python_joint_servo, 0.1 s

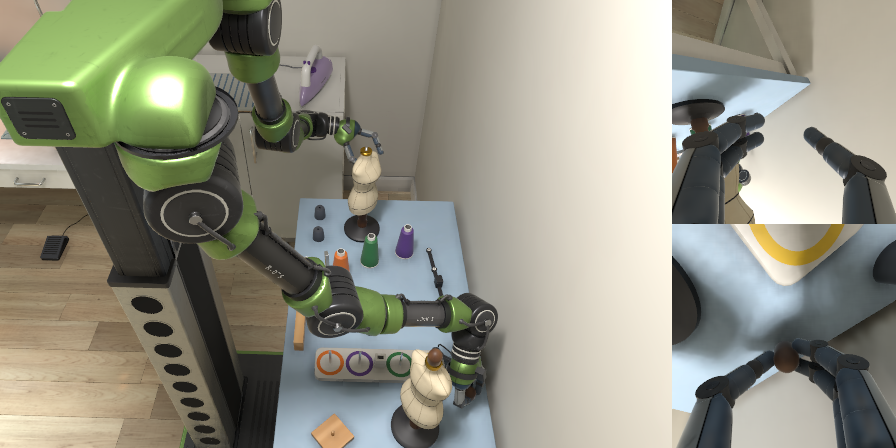R joints -15 23 48 -32 -90 -31, 579 -164 817, 27 -6 -96, 53 84 10, 15, tips 0 -17 144, 12 17 146, -12 15 146. L joints 81 15 49 90 -80 112, 359 573 903, 73 -48 -49, 68 58 46, 43, tips 0 31 145, 12 -29 146, -12 -29 147. Torso joints 778. Base. Camera 281 -705 1977, -2 68 -74, 100 3 0
right.servo_j([-0.266, 0.399, 0.831, -0.562, -1.566, -0.534])
right.gripper.move(0.015)
right.move_thumb(0.000, -0.017, 0.144)
right.move_index(0.012, 0.017, 0.146)
right.move_middle(-0.012, 0.015, 0.146)
left.servo_j([1.414, 0.257, 0.851, 1.573, -1.391, 1.957])
left.gripper.move(0.043)
left.move_thumb(0.000, 0.031, 0.145)
left.move_index(0.012, -0.029, 0.146)
left.move_middle(-0.012, -0.029, 0.147)
torso.move(0.778)
base.move(0.000, 0.000, 0.000)

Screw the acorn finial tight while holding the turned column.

right.servo_j([-0.266, 0.364, 0.956, -0.564, -1.643, -0.582])
right.gripper.move(0.000)
right.move_thumb(0.000, -0.004, 0.139)
right.move_index(0.012, 0.004, 0.141)
right.move_middle(-0.012, 0.006, 0.143)
left.gripper.move(0.042)
left.move_thumb(0.000, 0.030, 0.146)
